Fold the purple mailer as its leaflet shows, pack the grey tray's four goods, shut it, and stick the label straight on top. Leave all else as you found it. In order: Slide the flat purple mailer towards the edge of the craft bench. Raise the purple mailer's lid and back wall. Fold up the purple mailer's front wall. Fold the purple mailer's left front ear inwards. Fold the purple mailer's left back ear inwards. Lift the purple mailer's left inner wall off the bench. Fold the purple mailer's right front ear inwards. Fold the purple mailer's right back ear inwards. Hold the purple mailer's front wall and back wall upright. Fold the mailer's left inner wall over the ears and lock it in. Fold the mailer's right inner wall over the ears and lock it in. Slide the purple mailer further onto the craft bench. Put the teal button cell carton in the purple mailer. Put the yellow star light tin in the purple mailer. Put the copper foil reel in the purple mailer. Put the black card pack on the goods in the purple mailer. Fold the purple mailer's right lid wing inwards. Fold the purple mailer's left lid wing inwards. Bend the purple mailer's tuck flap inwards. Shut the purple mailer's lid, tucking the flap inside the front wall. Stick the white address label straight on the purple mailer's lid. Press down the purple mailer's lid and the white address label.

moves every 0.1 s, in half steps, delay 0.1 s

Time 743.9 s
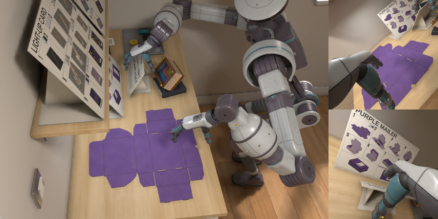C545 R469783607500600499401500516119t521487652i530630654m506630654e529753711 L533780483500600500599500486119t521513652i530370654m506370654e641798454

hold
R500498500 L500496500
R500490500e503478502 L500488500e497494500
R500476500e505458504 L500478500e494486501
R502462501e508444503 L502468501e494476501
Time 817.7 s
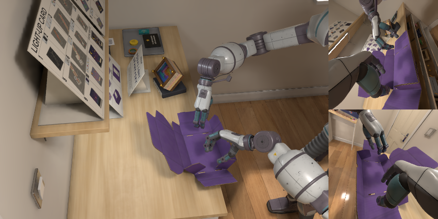C545 R549796526505599491457494410050t521522653i530593655m506593654e631763636 L556789470451586488557521421044t522474653i530410654m505409654e662751362

R510476527498516496500 L469536519504520464500
R510476527498514496500 L472542522504520464500
R510478524497514498500 L475546524504520464500
R509480521497512498500 L478550523503520465500
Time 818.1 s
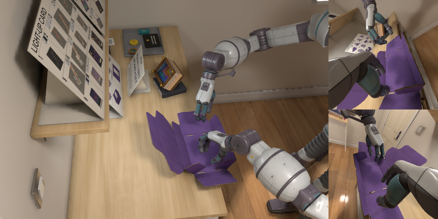C545 R551790531506599488447493415050t521522653i530593655m506593654e635760642 L551796474473596495549509413044t522474653i530410654m505409654e648745365

R507482518497510498500 L479554522505518466500
R507486515497508498500 L482554521504516471500
R506490509498506499500 L488550513503512480500
R502492507498506499500 L497542508e484510518
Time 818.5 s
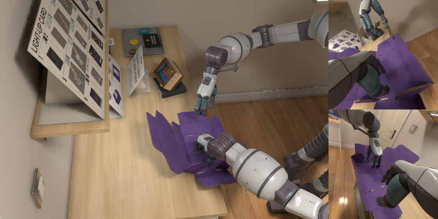C545 R553787535506599485441492420050t521522653i530593655m506593654e639758646 L547807479496600500538501407044t522474653i530410654m505409654e636746374

R502496504 L502526501
hold
hold
R497502500 L501514498
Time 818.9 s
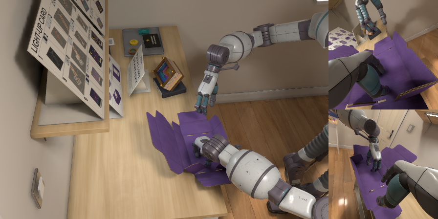C545 R553785536506599484439491422050t521522653i530593655m506593654e640757647 L547811480500600500535500406045t521475653i529410654m505409654e633747376

Li501500501
Lt501499500
R504504501501504498500
R514510505500512497500
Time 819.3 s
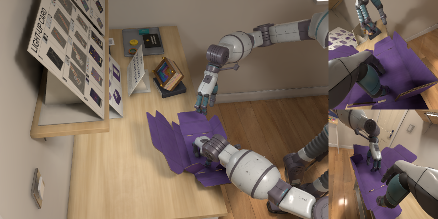C545 R553785536506599484439491422050t521522653i530593655m506593654e640757647 L547811480500600500535500406045t521475653i530411655m505409654e633747376

R529518508496520495500
R542524513493530492500 Li500499500
R549532514493534492500
R552544511495534494500 Lt501498500
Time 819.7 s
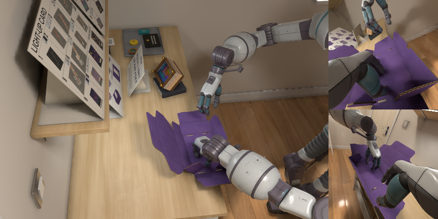C545 R559788538507598481428492431050t521523653i530593655m506593654e647758650 L547811480500600501535501406045t521475653i530410655m505409654e633747376

R538554498495522496500
R518562486500502500500
R496562475503484502500
R479560467505470506500 L501514498
